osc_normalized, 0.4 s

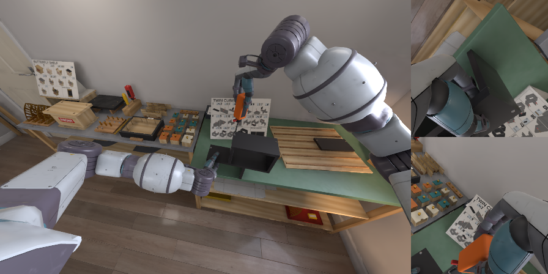R 652 -43 461, 0 2 -100, 94 35 0, 35, tips 8 27 151, 30 79 154, 7 87 154. L 604 34 122, 96 -27 0, 0 0 100, 10, tips 20 -37 155, 29 -67 154, 6 -68 154. Base. Camera 129 14 755, 70 12 -71, 17 -99 0

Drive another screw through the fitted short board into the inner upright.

[0.002, -0.002, 0.091, 0.000, 0.000, 0.000, 0.66, -0.017, 0.002, 0.000, 0.000, 0.000, 0.000, 0.002, 0.006, 0.003, 0.000, 0.000, 0.002, 0.000, 0.000, 0.000, 1.00, 0.000, 0.000, 0.000, 0.000, 0.000, 0.000, 0.000, 0.000, 0.000, 0.000, 0.000, 0.000]
